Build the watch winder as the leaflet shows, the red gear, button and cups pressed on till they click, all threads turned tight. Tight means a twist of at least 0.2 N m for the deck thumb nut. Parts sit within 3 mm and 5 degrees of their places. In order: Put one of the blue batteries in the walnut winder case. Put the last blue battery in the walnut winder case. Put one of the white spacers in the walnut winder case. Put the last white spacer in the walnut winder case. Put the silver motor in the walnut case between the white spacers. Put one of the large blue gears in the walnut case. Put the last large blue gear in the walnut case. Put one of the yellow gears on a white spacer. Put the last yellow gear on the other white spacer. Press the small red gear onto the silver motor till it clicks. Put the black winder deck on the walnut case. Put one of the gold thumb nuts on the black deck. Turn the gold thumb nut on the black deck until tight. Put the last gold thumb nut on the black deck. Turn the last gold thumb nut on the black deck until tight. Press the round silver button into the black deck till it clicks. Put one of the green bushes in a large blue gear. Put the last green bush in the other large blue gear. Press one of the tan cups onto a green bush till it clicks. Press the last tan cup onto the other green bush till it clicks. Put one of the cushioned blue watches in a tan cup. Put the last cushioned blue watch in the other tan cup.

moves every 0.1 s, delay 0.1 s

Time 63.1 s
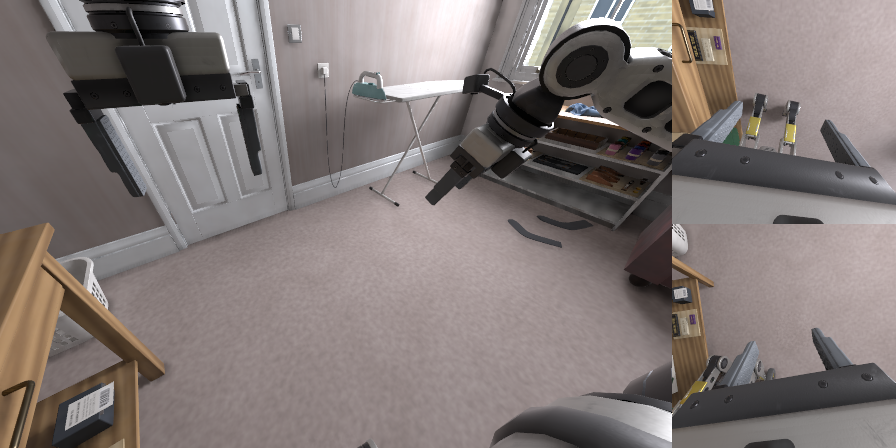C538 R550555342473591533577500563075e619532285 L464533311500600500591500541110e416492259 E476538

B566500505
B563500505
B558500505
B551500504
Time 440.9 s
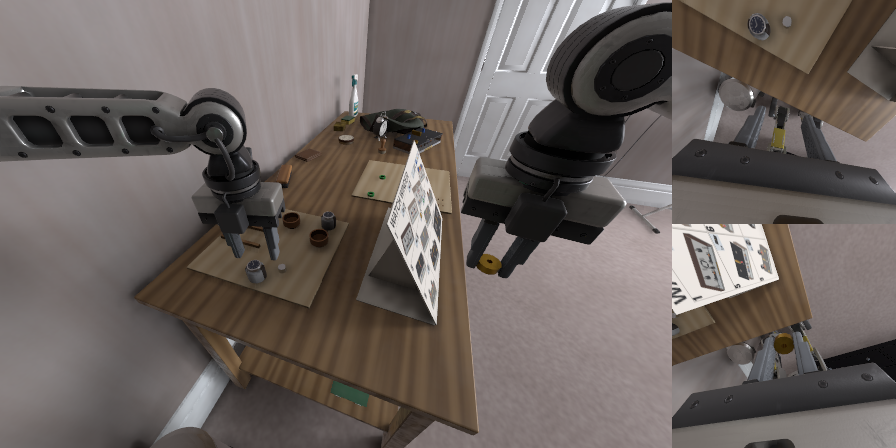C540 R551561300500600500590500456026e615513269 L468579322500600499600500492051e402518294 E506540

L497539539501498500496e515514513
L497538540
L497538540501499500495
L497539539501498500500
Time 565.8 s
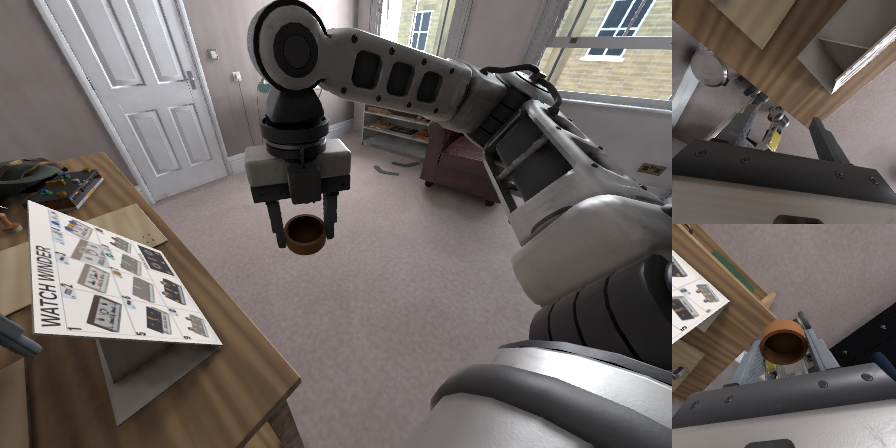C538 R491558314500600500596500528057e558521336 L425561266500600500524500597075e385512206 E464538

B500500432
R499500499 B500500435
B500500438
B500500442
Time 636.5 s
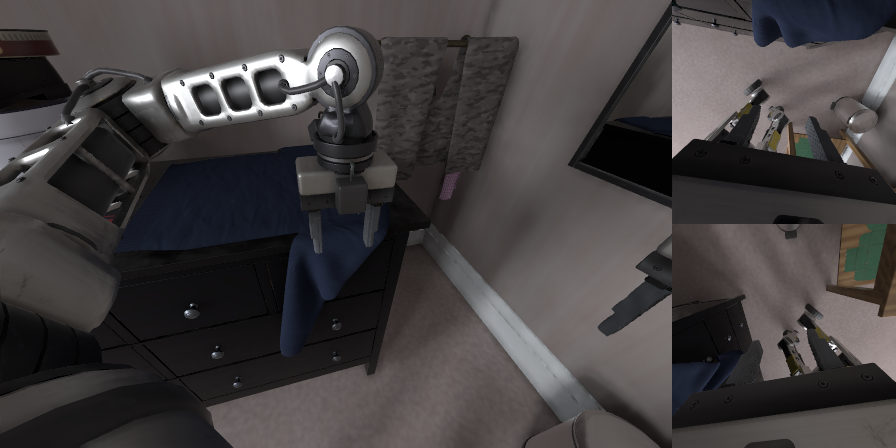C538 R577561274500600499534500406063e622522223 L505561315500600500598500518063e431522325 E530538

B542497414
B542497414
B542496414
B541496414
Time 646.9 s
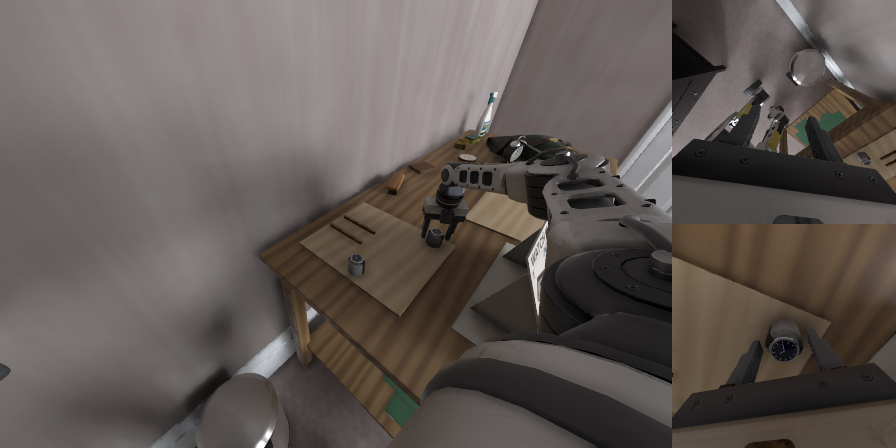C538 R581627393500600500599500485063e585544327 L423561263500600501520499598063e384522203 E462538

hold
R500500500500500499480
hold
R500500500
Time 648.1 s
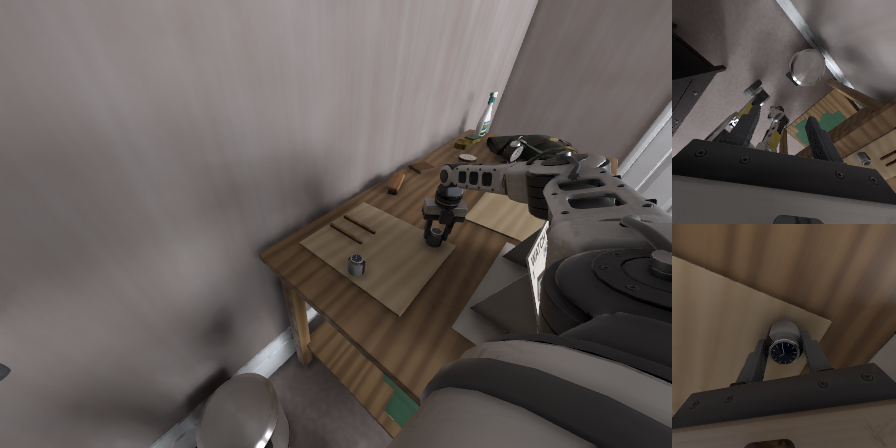C538 R580625393501600500599499485046e585544326 L423561263500600500520500598063e384522203 E462538

R475473478
R468472472500499500500
R466473471
R465474470499499500500
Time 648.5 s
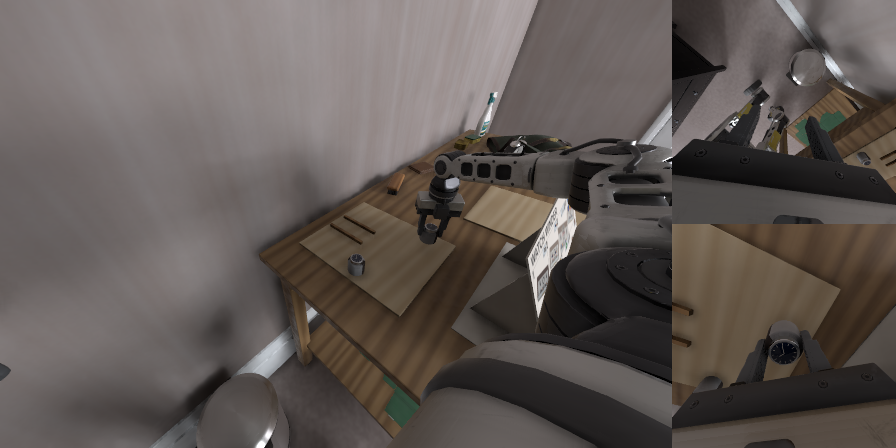C538 R569614384500600501599500487046e594538320 L423561263500600500520500598063e384522204 E462538

R464474470499498501500
R464474469
R464474470
R464475470499499500500
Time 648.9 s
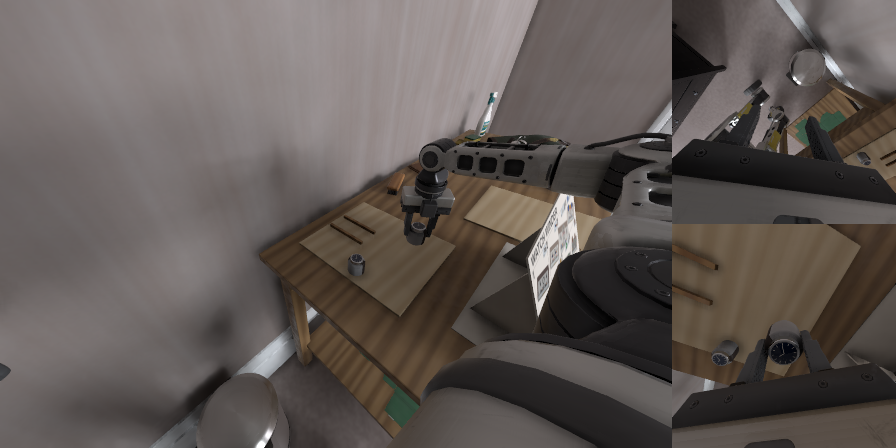C538 R554603370500600501599500488046e599535316 L423561263500600500520500598063e384522204 E462538

R464475470499498500500
R464475470
R465474469
R465474469500498501500
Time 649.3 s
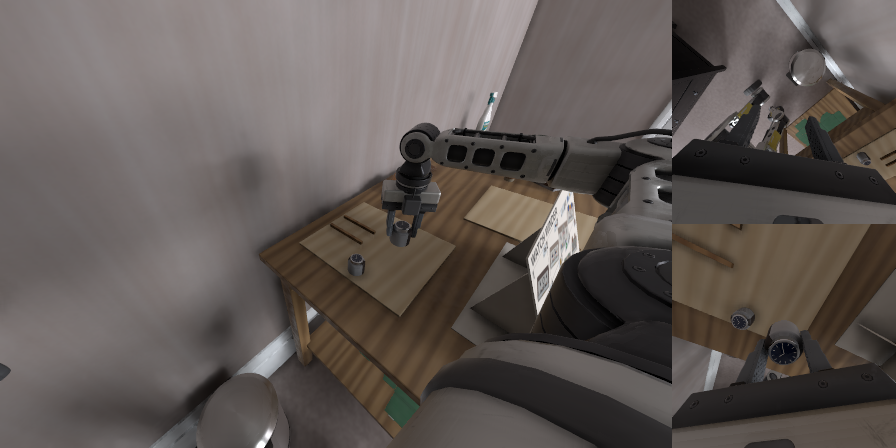C538 R539592357500600501600500490046e599534316 L423561263500600500520500598063e384522204 E462538

R464475470
R464475470499499500500e483496516 Le500501500
R464474470499499500500e478494518
R465474471e477493518
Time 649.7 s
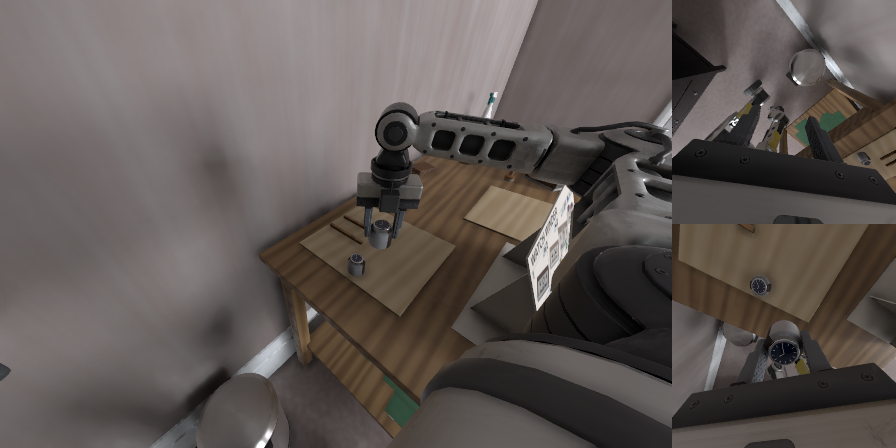C538 R524581344500600501600500492046e593534321 L423561263500600500520500598063e384522203 E462538

R465475470499498500500
R465475470
R465475470500499500500
R465475470500499501500
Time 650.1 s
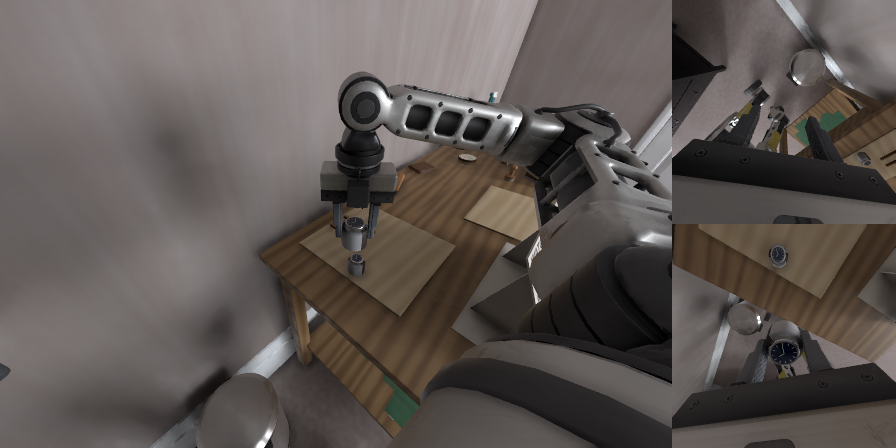C538 R509570331500600500600500494046e581531330 L423561263500600500520500598063e384522204 E462538

R465475470500498501500
R466475471e457482512
R468477473499499500500e459480508
R476483480
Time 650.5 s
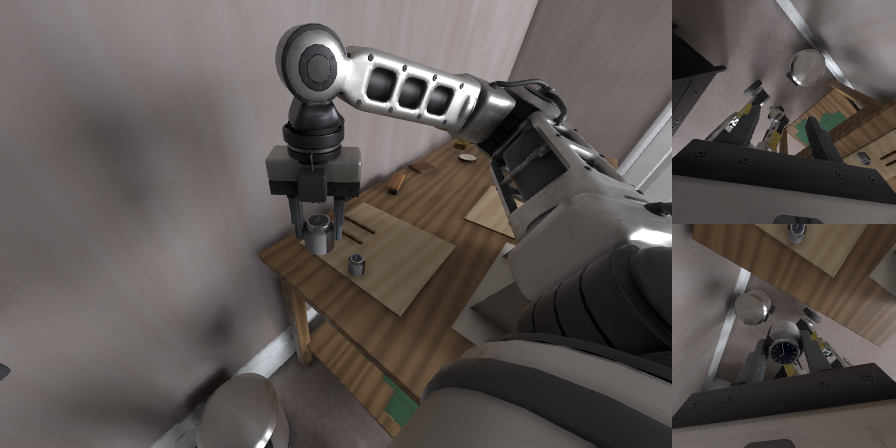C538 R494560319500600501600500496046e564525336 L423561263500600500520500598063e384522204 E462538

R485489487
R493494494
hold
hold
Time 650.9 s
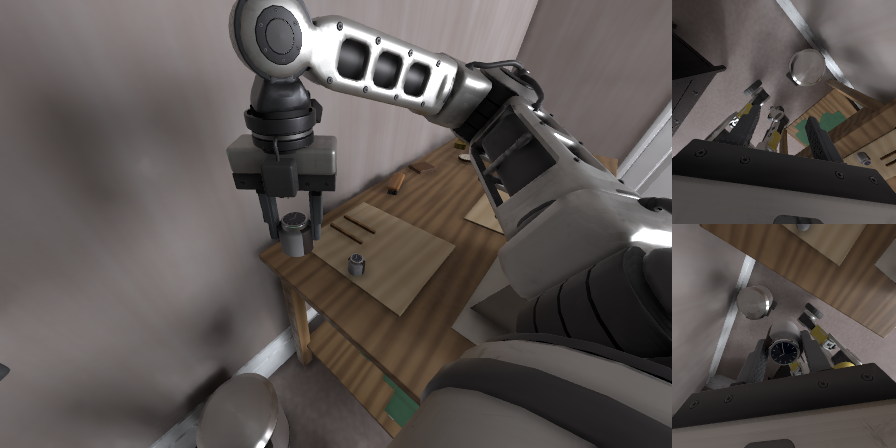C538 R488555314500600500600500497046e554520337 L423561263500600500520500598063e384522204 E462538

hold
R500500500 B499500498
B499500491
B500500481
B501500470
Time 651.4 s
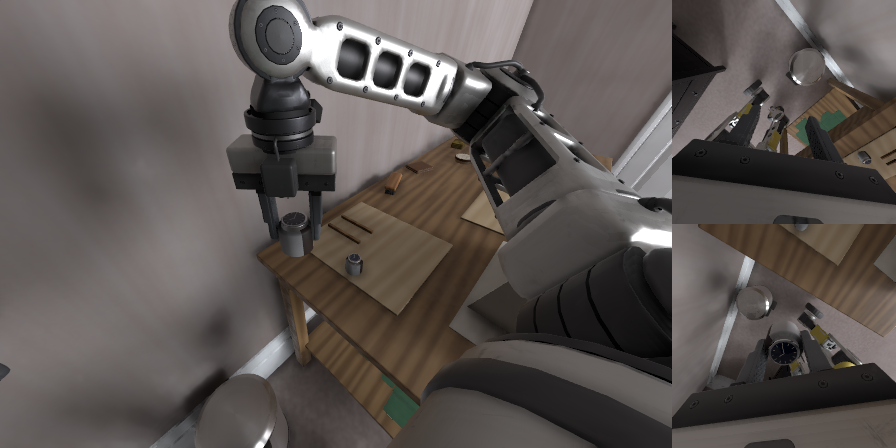C538 R488555314500600500600500497046e553520338 L423561263500600501520499598063e384522203 E462538

B500500460
L501500501 B500500451
R502499500 B500500444
B500500437
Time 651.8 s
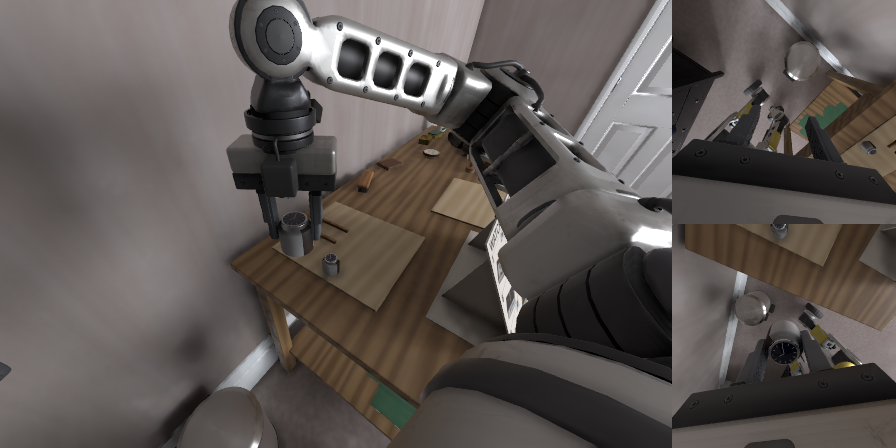C538 R488555314499600500600501497046e551520338 L423561263500600501520499598063e384522201 E462538

B500500430
B500500425
B500500422
R500500500 B500500420
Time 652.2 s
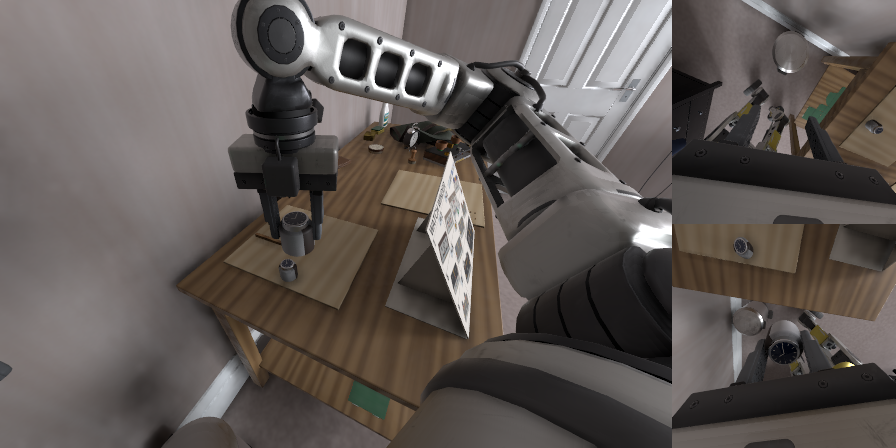C538 R489555314499600500600501497046e551520339 L423561263500600500520500598063e385522200 E462538

B500500419
B500500420
B500500422
L500500500 B500500425
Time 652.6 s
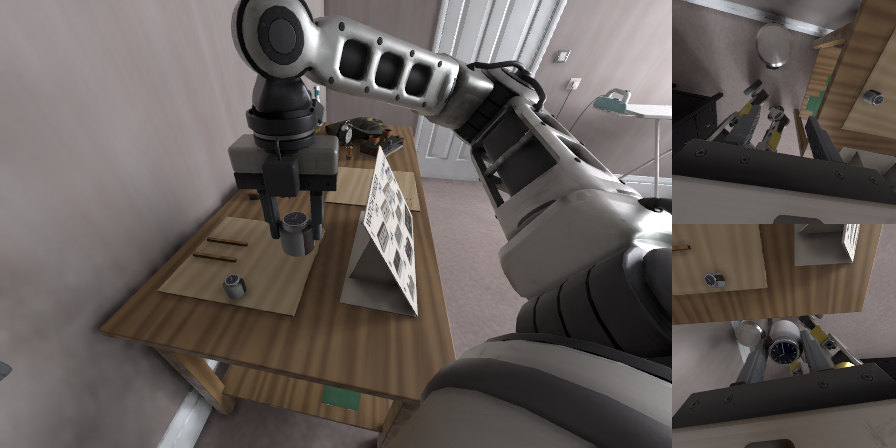C538 R489555314499600500600501497046e551520339 L423561263500600500520500598063e385522200 E462538

B500500429
B500500434
B500500441
B500500449
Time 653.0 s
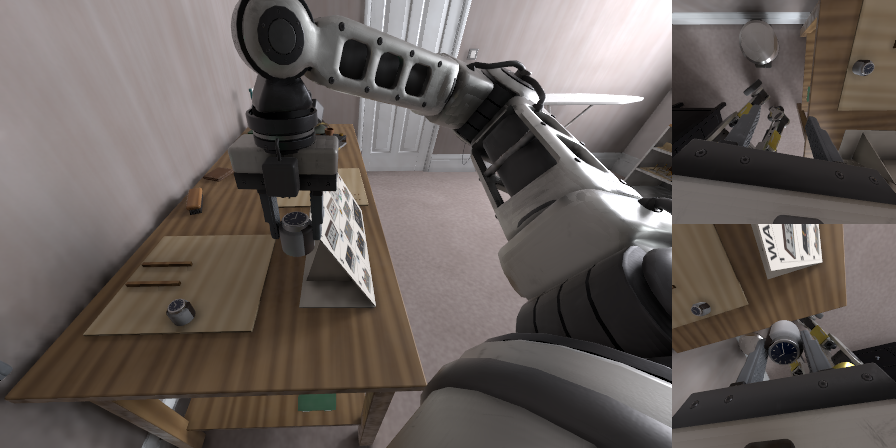C538 R489555314499600500600501497046e552520338 L423561263500600500520500598063e384522201 E462538

B500500458
B500500468
L499500499 B500500477
R499499499 B500500487
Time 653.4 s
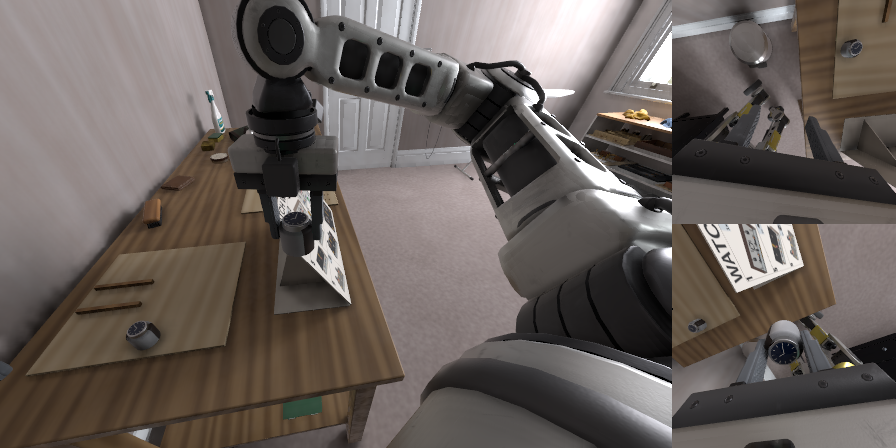C538 R489555314499600500600501497046e553520338 L423561263500600500520500598063e384522203 E462538

R498499499
hold
hold
hold
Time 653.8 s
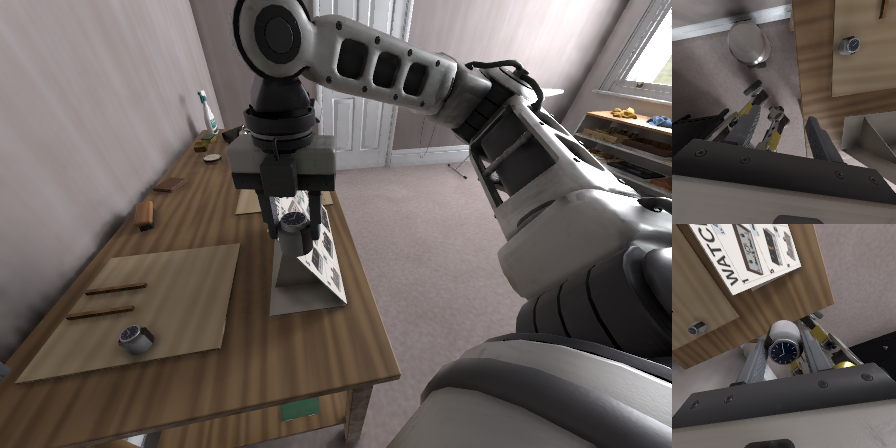C538 R488555314500600500600500497046e554520337 L423561263500600500520499598063e384522204 E462538

E501500
E516501
E543502
E578503
E608504
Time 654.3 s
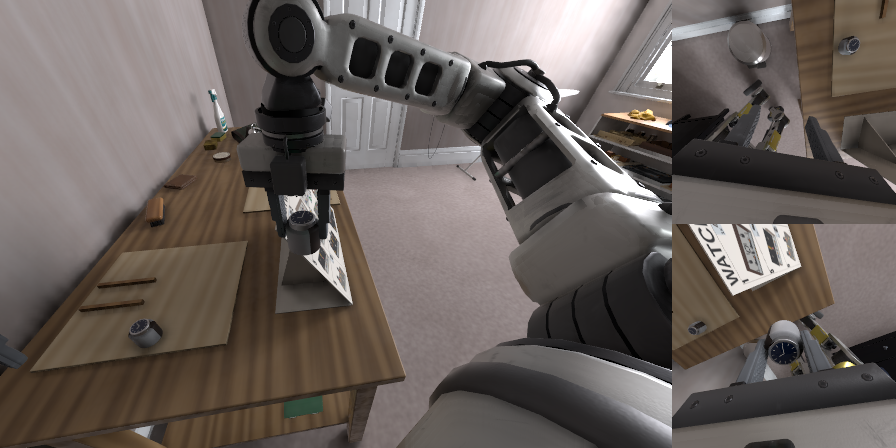C539 R493555314499600500600501491046e560520334 L425561267500600501526499597063e383522211 E465538

E625505
E627505
E612505
E583504
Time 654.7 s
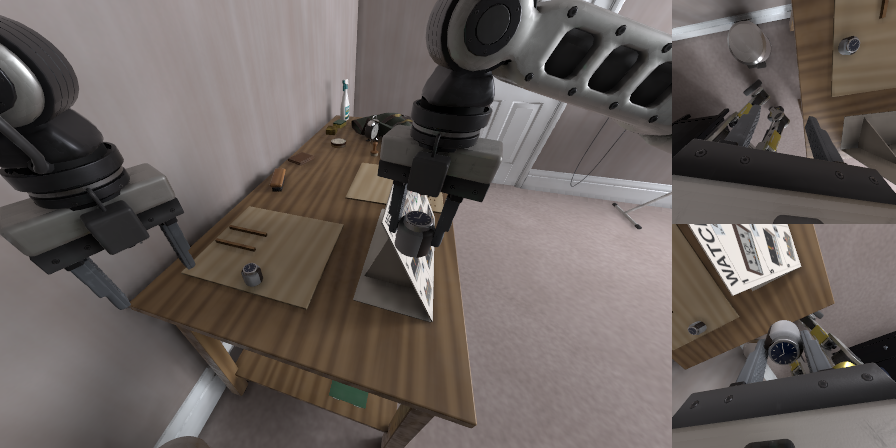C540 R534555309499600500584501445046e603519295 L452561299500600500568499573063e388522269 E493539

hold
hold
hold
hold
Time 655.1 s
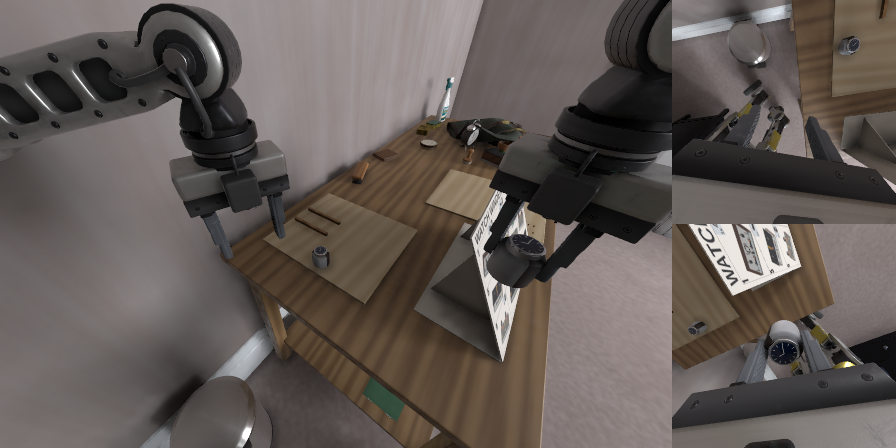C540 R556555297499600500565500424046e617519264 L474561311500600500586499551063e404521299 E510540

hold
hold
hold
L502505506500498500500
L505512514500496500500
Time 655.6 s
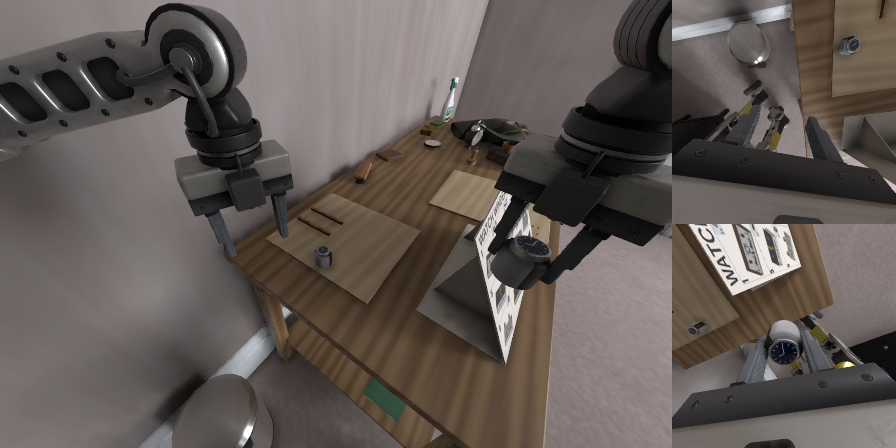C541 R556555296499600500564501424046e618519264 L475561311500600500586499551063e405521300 E510540

L509521526500493500500
L513528535500491500500
L515532540500490500500
L515534542500489500500
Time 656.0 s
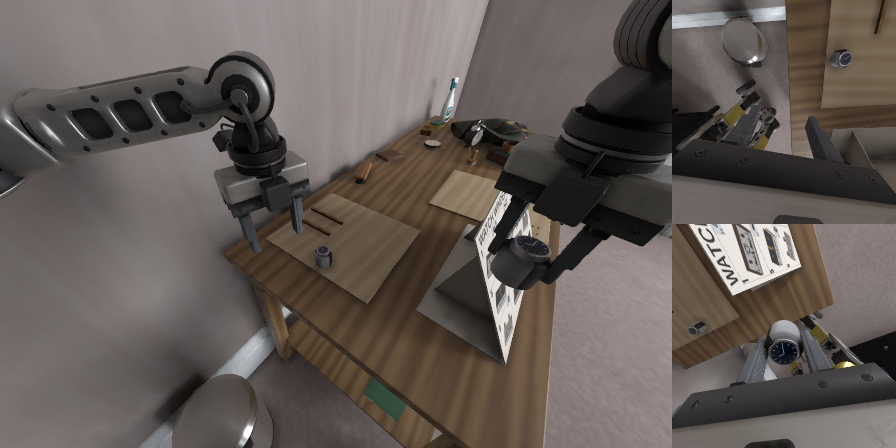C541 R556555296499600500564501424046e618519264 L479570323500600500580500560063e409525304 E510540

L515534542501488500500
L515534542501488500500
L515534542501489500500
L515534542501489500500
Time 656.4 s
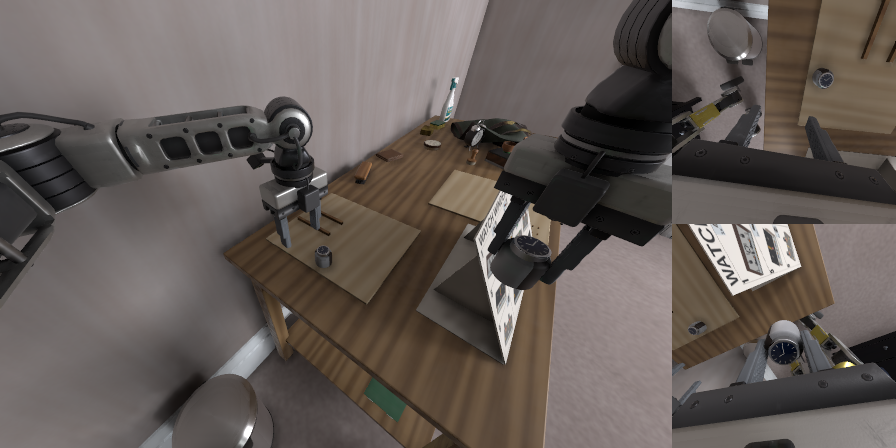C541 R556555296499600500564501424046e618519264 L485585341500600500569500573063e419532309 E510540

L515535542500488500500
L515536541500488500500
L513539534501491500500
L509541525502494499500
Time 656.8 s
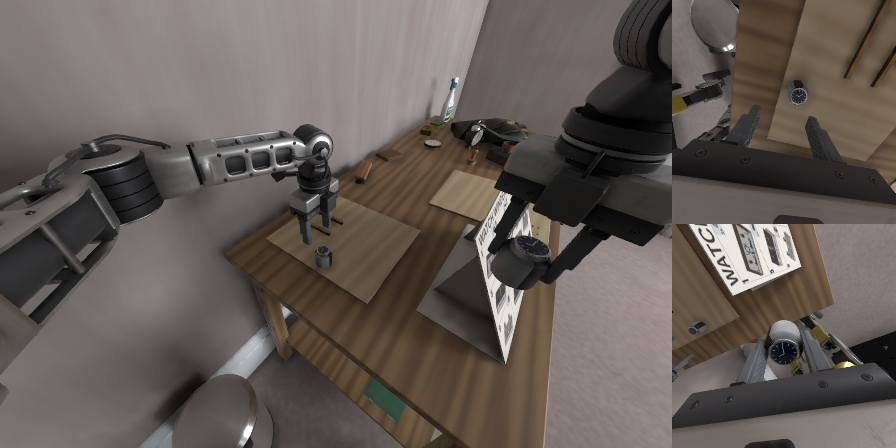C541 R556555296499600500564500424046e618519264 L492600358499600499555501583063e434539314 E510540

L505532513501497499500
L502520505
L500510501
L500506500
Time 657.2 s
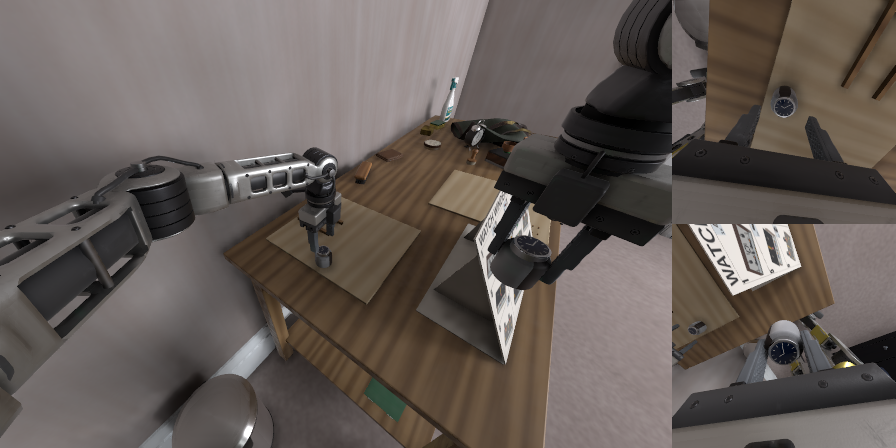C541 R556555296499600500564501424046e618519264 L493612363500600500552500585063e442545314 E510540

L500503500
L500502500
hold
hold
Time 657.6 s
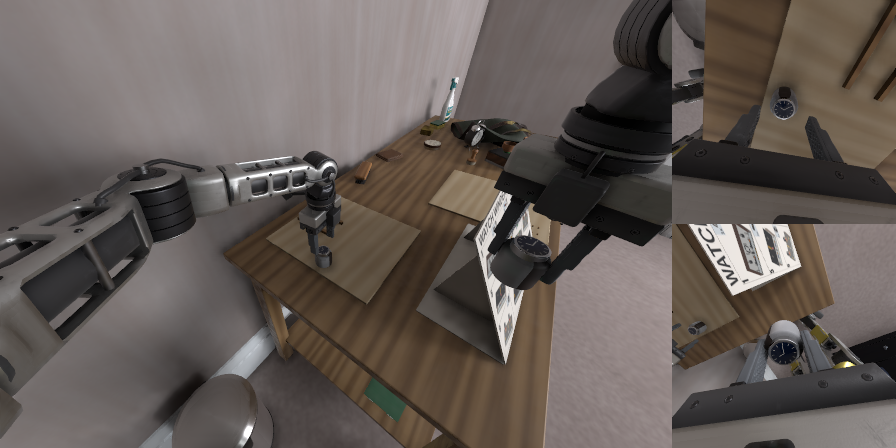C541 R556555296499600500564501424046e618519264 L493614363500600500552500585063e442546314 E510540

hold
L500507500
L500513500
L500516500
L500515500
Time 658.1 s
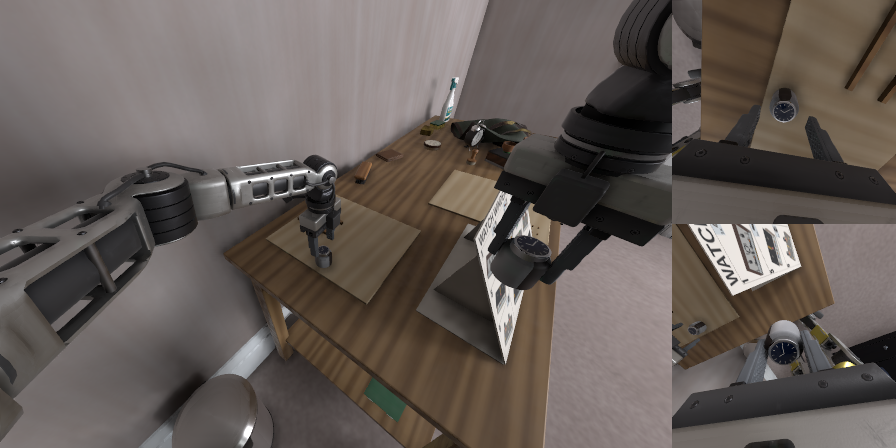C540 R556555296499600500564501424046e618519264 L493616363500600500552500585063e443548314 E510540

L499515500
L500515500
L500514500
L500512500
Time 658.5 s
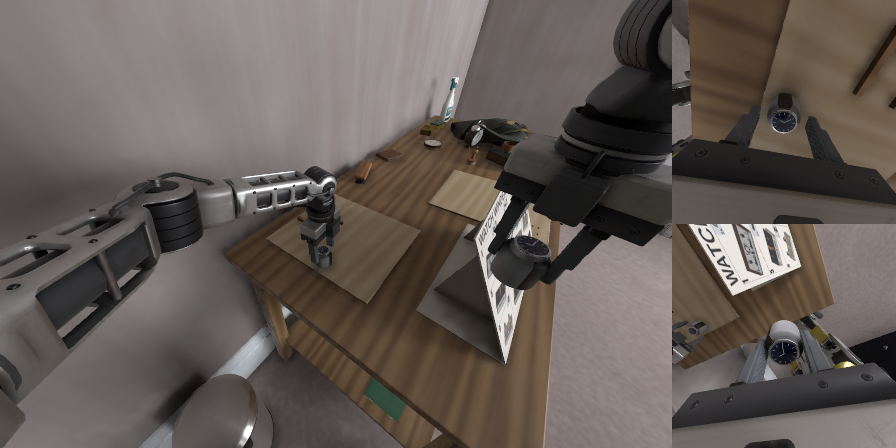C541 R556555296499600500564501424046e618519264 L493623363500600500552500585063e444551313 E510540

L500507500
hold
hold
L500500500500500500479
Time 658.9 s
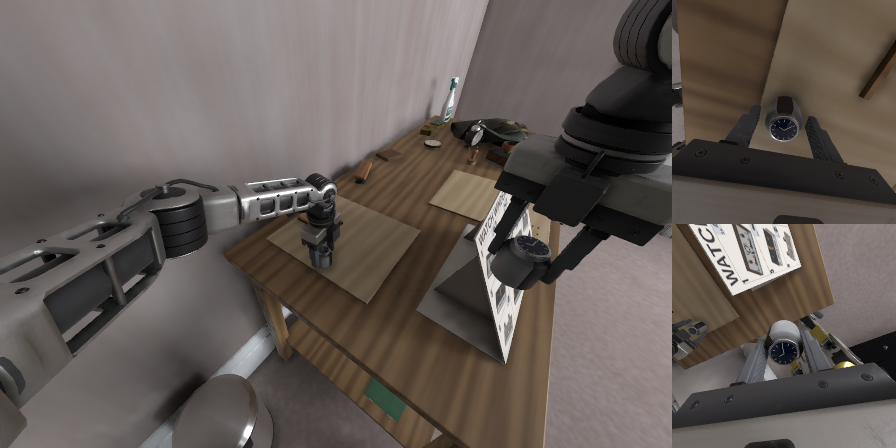C541 R556555296499600500564501424046e618519264 L493626363500600500552500585063e445552313 E510540

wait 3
L500500500500500500496
hold
hold
L500492499
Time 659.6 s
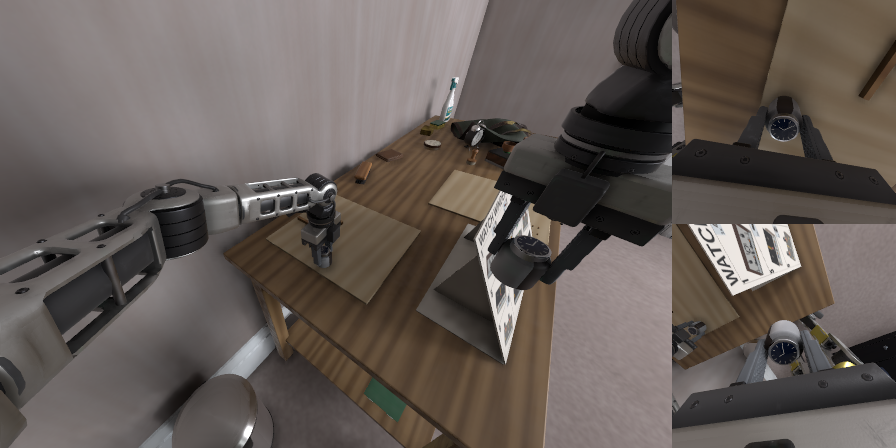C541 R556555296499600500564501424046e618519264 L493626363500600500552500585045e446552313 E510540

L499482497
L495469487500503500500
L492462475500507500500
L489458469500509500500e462475498
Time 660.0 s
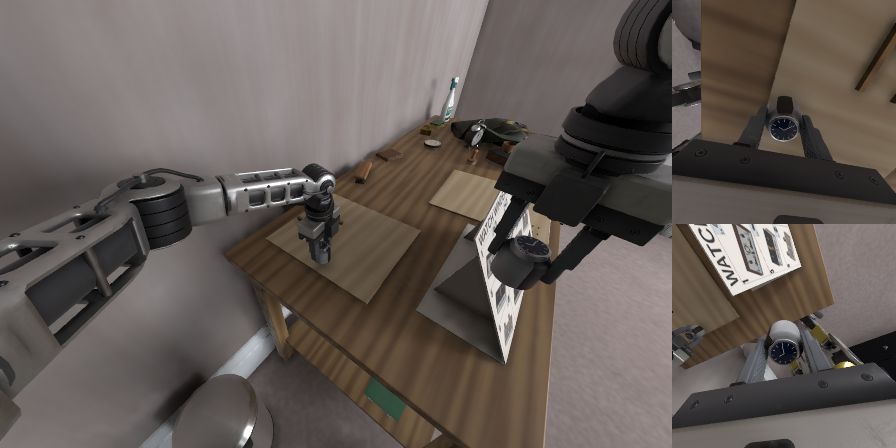C541 R556555296499600500564500424046e618519263 L492617359500600500555500583045e440549313 E510540

L488457467500509500500
L488456466499509501500
L488456465499509501500
L488457466499509500500
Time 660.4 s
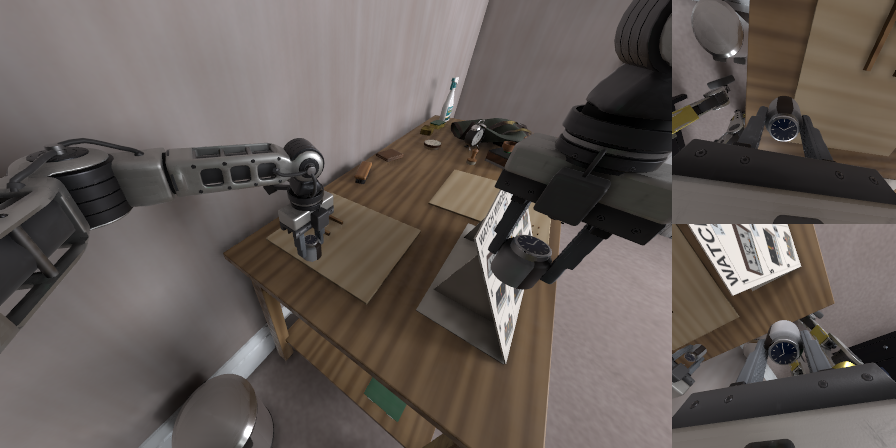C541 R556554296499600500564500424046e618519264 L487599345500600501566500575045e425539311 E510540

L488457466499509500500
L488457466499509500500
L488456466500509500500
L488456466500510500500
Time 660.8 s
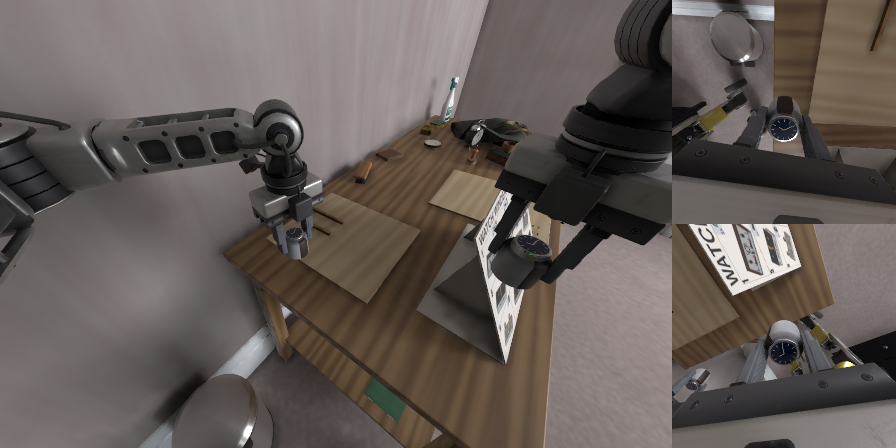C541 R556554296499600500564500424046e618519264 L482580331500600500575500566045e415531307 E510540

L488457466499510501500
L489458467499509501500
L490460469499508500500e489480490
L492469476500507500500
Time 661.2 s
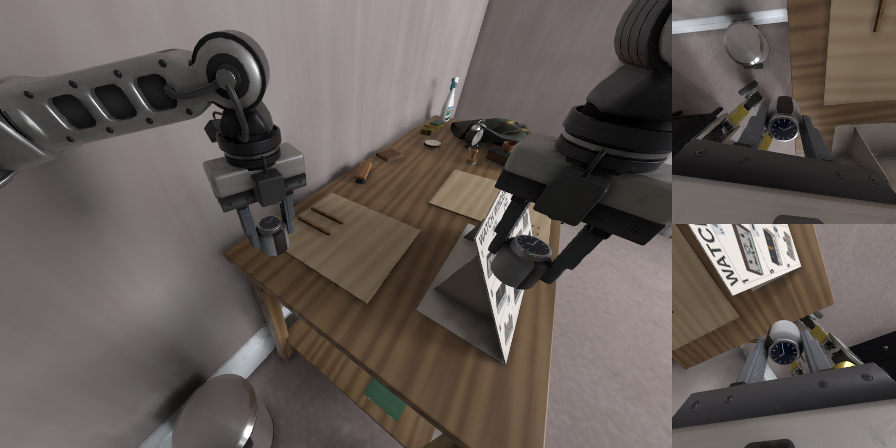C541 R556554296499600500564500424046e618519264 L477562316500600501583500555045e408523303 E510540

L495480484500504500500
L498490492499502500500
hold
hold
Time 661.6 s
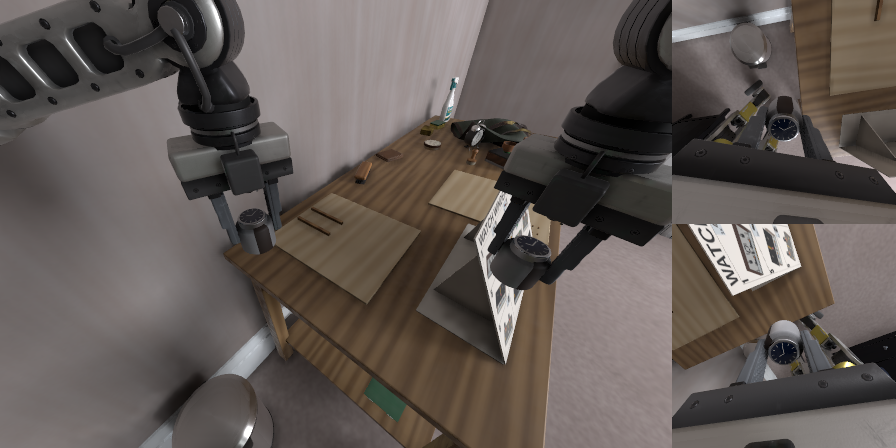C541 R556555296499600500564500424046e618519264 L475555311500600500586500550045e406519300 E510540

hold
B500500499
L500500500 B500500496
B500500491
B500500486
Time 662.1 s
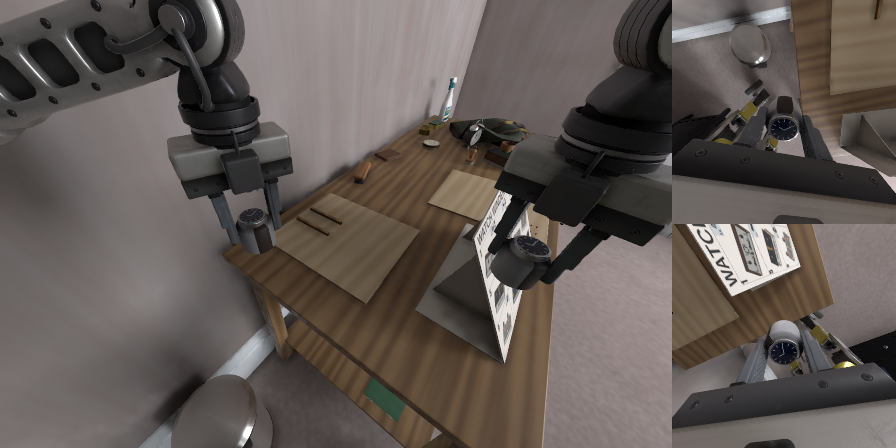C541 R556555296499600500564500424046e618519264 L475555311500600500586500551045e406519300 E510540

B500500482
B500500477
B500500472
B500500468
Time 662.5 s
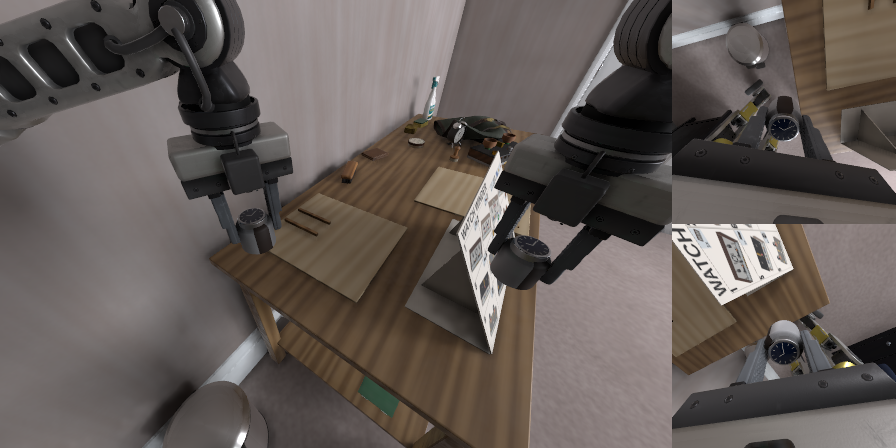C541 R556555296499600500564500424046e617519265 L475555311500600500586500551045e405519299 E510540

B500500464
B500500459
L501500500 B500500455
R501500499 B500500451
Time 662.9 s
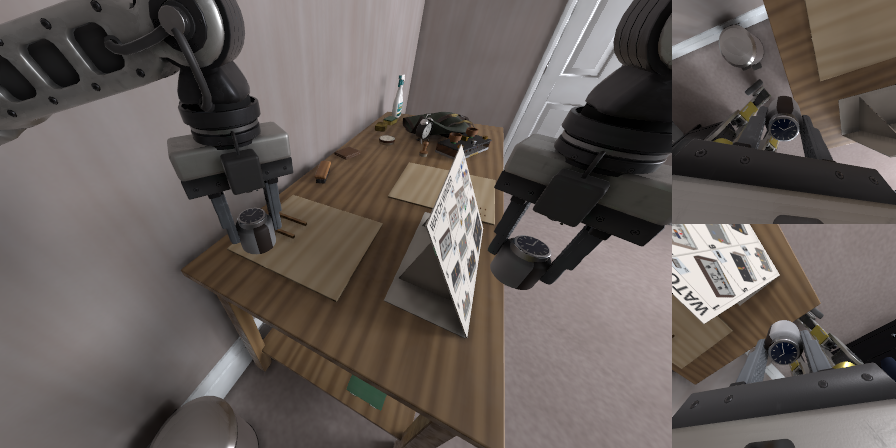C541 R556555296499600500564501424046e617519266 L475555311500600500586500550045e405519299 E510540

B500500448
L500499500 B500500444
B500500440
R500499500 B500500436
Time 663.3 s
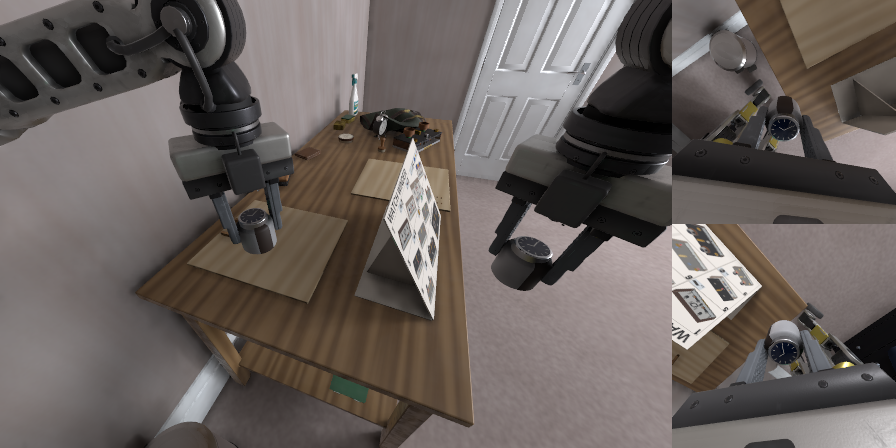C541 R556555296499600500564501424046e617519266 L475555311500600500586500551045e404519298 E510540

B500500433
B500500431
B500500428
B500500425
